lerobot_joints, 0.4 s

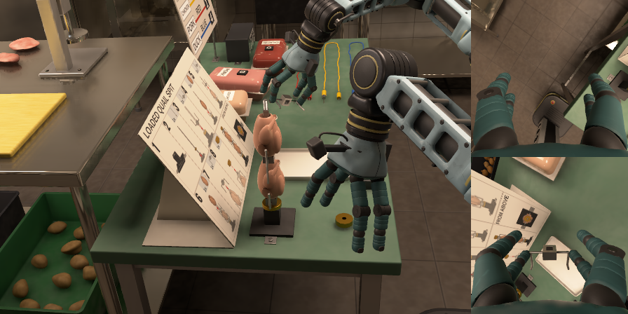R joints 131 56 -120 108 -88 71 17, 539 -252 148, 44 -1 -90, -76 -54 -37, 81, tips 19 -49 131, 19 49 131, -19 40 132, -19 -40 132. L joints 133 66 -102 121 -81 108 -5, 408 299 212, 24 24 -94, 57 -82 -7, 112, tips 19 66 131, 19 -66 131, -19 -66 131, -19 66 131. Torso joints 512. Base. Camera 419 941 729, 18 -83 -53, -98 -16 -9
{"right_j1.pos": 131.0, "right_j2.pos": 56.3, "right_j3.pos": -119.7, "right_j4.pos": 108.4, "right_j5.pos": -88.0, "right_j6.pos": 71.4, "right_j7.pos": 17.1, "right_grip.pos": 73, "right_thumb_x.pos": 18.7, "right_thumb_y.pos": -48.8, "right_thumb_z.pos": 131.2, "right_index_x.pos": 18.6, "right_index_y.pos": 48.7, "right_index_z.pos": 131.3, "right_middle_x.pos": -18.6, "right_middle_y.pos": 40.3, "right_middle_z.pos": 132.0, "right_ring_x.pos": -18.6, "right_ring_y.pos": -40.1, "right_ring_z.pos": 131.9, "left_j1.pos": 133.2, "left_j2.pos": 66.1, "left_j3.pos": -101.7, "left_j4.pos": 120.9, "left_j5.pos": -81.2, "left_j6.pos": 108.1, "left_j7.pos": -4.9, "left_grip.pos": 100, "left_thumb_x.pos": 18.6, "left_thumb_y.pos": 66.1, "left_thumb_z.pos": 131.0, "left_index_x.pos": 18.6, "left_index_y.pos": -66.1, "left_index_z.pos": 131.1, "left_middle_x.pos": -18.6, "left_middle_y.pos": -66.1, "left_middle_z.pos": 131.1, "left_ring_x.pos": -18.6, "left_ring_y.pos": 66.1, "left_ring_z.pos": 131.0, "t1.pos": 511.7, "forward.pos": 0.0, "left.pos": 0.0, "turn_left.pos": 0.0}

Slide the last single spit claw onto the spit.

{"right_j1.pos": 139.4, "right_j2.pos": 44.7, "right_j3.pos": -115.5, "right_j4.pos": 124.3, "right_j5.pos": -105.2, "right_j6.pos": 69.1, "right_j7.pos": 28.5, "right_grip.pos": 73, "right_thumb_x.pos": 18.7, "right_thumb_y.pos": -49.0, "right_thumb_z.pos": 131.2, "right_index_x.pos": 18.6, "right_index_y.pos": 49.0, "right_index_z.pos": 131.2, "right_middle_x.pos": -18.6, "right_middle_y.pos": 34.0, "right_middle_z.pos": 131.9, "right_ring_x.pos": -18.6, "right_ring_y.pos": -34.0, "right_ring_z.pos": 131.8, "left_j1.pos": 133.2, "left_j2.pos": 66.1, "left_j3.pos": -101.7, "left_j4.pos": 120.8, "left_j5.pos": -81.1, "left_j6.pos": 108.2, "left_j7.pos": -4.9, "left_grip.pos": 100, "left_thumb_x.pos": 18.6, "left_thumb_y.pos": 66.1, "left_thumb_z.pos": 131.0, "left_index_x.pos": 18.6, "left_index_y.pos": -66.1, "left_index_z.pos": 131.1, "left_middle_x.pos": -18.6, "left_middle_y.pos": -66.1, "left_middle_z.pos": 131.1, "left_ring_x.pos": -18.6, "left_ring_y.pos": 66.1, "left_ring_z.pos": 131.0, "t1.pos": 510.7, "forward.pos": 0.1, "left.pos": -0.1, "turn_left.pos": 0.0}
